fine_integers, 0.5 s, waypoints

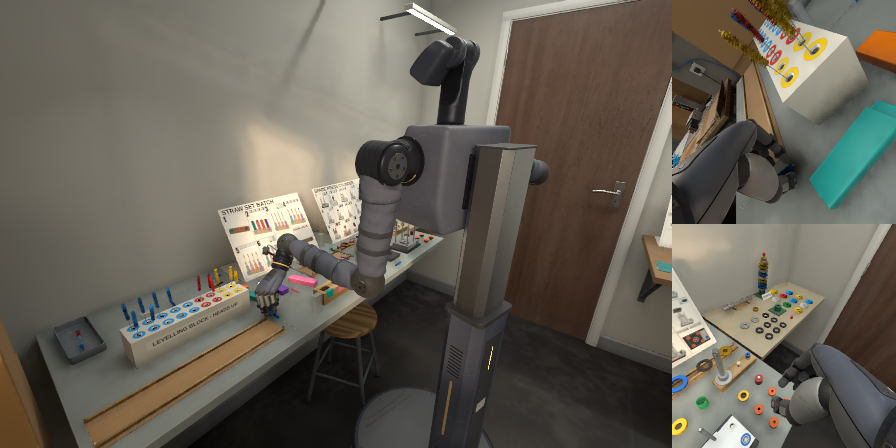R 458 -482 223, 37 21 -90, 50 -87 0, 5, tips 15 32 125, 15 61 125, 7 43 74, -10 40 66, -21 39 59. L 335 428 15, -17 -5 -98, 27 -96 0, 6, tips 15 -32 124, 15 -62 125, 6 -44 74, -10 -40 66, -21 -39 60. Base. Camera -482 758 603, 77 -55 -32, -58 -81 1
45798,-48224,22340,-28593,-7666,-6419,512,1490,3225,12451,1542,6134,12510,660,4339,7440,-973,4038,6563,-2124,3932,5946,33543,42766,1496,30780,4261,-2733,552,1489,-3222,12414,1541,-6153,12504,634,-4394,7428,-967,-4032,6628,-2142,-3886,5962,0,0,0

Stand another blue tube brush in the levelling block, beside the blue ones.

45861,-48157,22351,-28602,-7669,-6409,556,1497,3237,12459,1522,6170,12512,657,4329,7439,-975,4037,6515,-2099,3935,5958,33550,42761,1392,30759,4243,-2766,53,1480,-3773,12422,1544,-5647,12524,630,-4382,7424,-969,-4035,6639,-2107,-3868,5914,17,2,1
